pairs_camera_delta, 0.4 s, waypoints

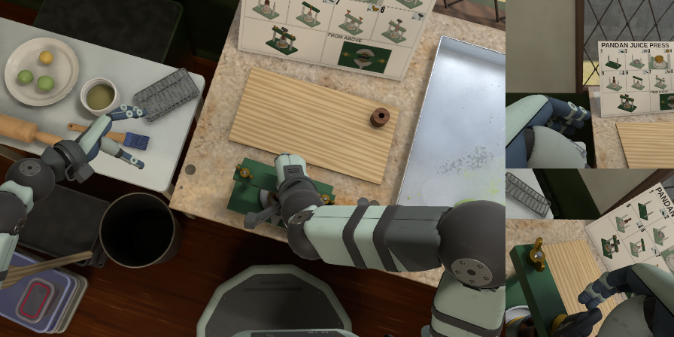R 60 25 916, 0 28 96, -8 -96 28, 34, tips 6 16 104, 19 62 105, 7 64 106, -8 34 56. L -206 -55 855, 77 13 62, 2 97 -23, 81, tips 13 10 103, 18 -89 104, 3 -89 105, -11 -90 102. Base. Camera 1093, 0 -22 -98

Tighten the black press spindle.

R: position x=+2 y=+0 z=+0 rotation rx=-0.2 ry=-0.9 rz=-4.3 grip=-15 thumb thumb_x=+15 thumb_y=+4 thumb_z=+0 index index_x=+0 index_y=+0 index_z=+0 middle middle_x=-3 middle_y=-6 middle_z=-1 ring ring_x=+0 ring_y=+0 ring_z=+0 | L: position x=+1 y=+0 z=+0 | base forward=+0 left=+0 turn_left=+0.0
